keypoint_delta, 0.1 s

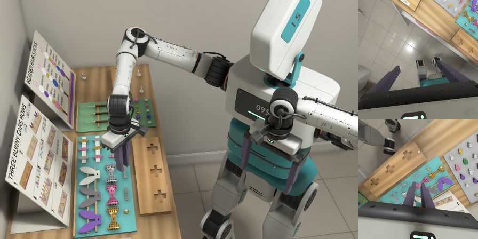R -152 1061 1006, 0 100 0, -58 0 -81, 18. L 272 877 803, 0 100 0, -77 0 64, 128. Base. Camera 1235, 2 65 76, 100 -4 0

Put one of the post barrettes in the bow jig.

R500522501505500497496500505 L500500500 B500500500
